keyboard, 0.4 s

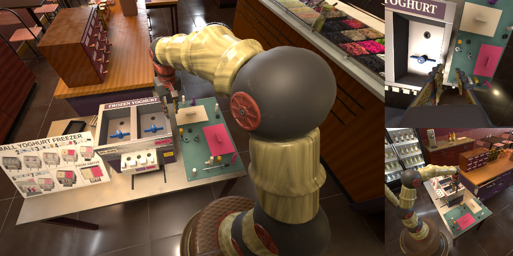R -93 555 489, -1 100 0, 90 1 44, 30. Base. Camera 888, 0 81 58, 100 0 0

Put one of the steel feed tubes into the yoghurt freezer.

> d60 f64 w17 e2
